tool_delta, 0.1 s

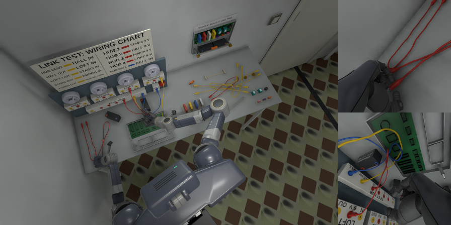R -201 1283 492, -77 0 63, -16 97 -20, 15, tips 15 25 125, 15 68 126, 6 43 74, -10 40 66, -21 39 59. L -498 1475 209, 0 100 0, 100 0 -1, 10, tips 18 -30 107, 18 -65 108, 6 -44 74, -10 -40 66, -21 -39 59. Base. Camera 1474, -3 93 36, 100 3 0

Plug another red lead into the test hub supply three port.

R500500500500500500499t500500500i500501500m500500500r500500500l500500500 L500500500500500500499t500497500i500502500m500500500r500500499l500500500 B500500500
